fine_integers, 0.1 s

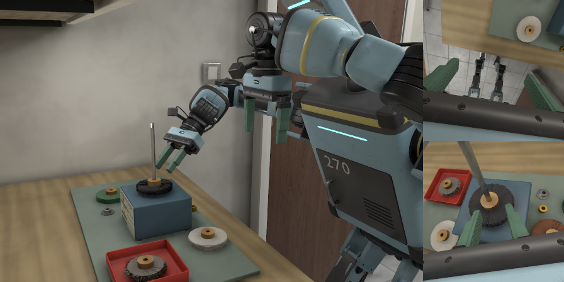R 551 -261 172, 72 28 -64, 37 -93 1, 40. L 432 49 325, 0 0 -100, 0 -100 0, 110. Base. Camera 876 700 507, -43 -87 -25, -90 44 1
55124,-26134,17161,-26624,-5163,-12517,3954,43188,4919,32525,31412,2,1,11000,0,0,0

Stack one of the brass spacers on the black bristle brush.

51826,-29540,15405,-26691,-5213,-12469,3655,43205,4876,32543,31418,2,5,11000,3,2,1
